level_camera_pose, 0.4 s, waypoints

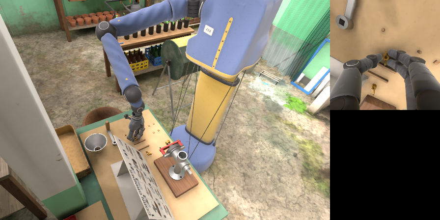R -88 1068 774, -6 100 -8, 53 10 84, 13, tips 0 -19 176, 15 17 178, -15 17 178. Base. Camera 1964, 7 72 69, 100 -9 0
R478767443494600492553510584013t500500500i500500500m500500500 B500500500

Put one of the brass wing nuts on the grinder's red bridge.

R478767444495600494554508584009t500502500i500498500m500499500
